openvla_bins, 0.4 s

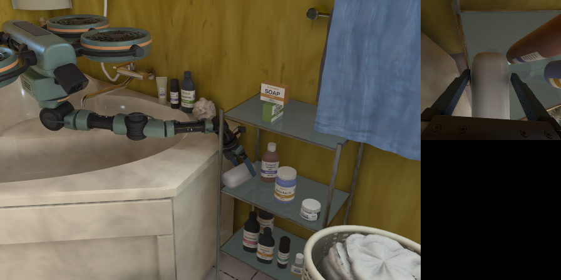R 142 123 1574, 44 73 52, 60 19 -78, 80. Camera 884, 1 -88 -47

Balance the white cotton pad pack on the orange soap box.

128 129 128 128 128 128 248
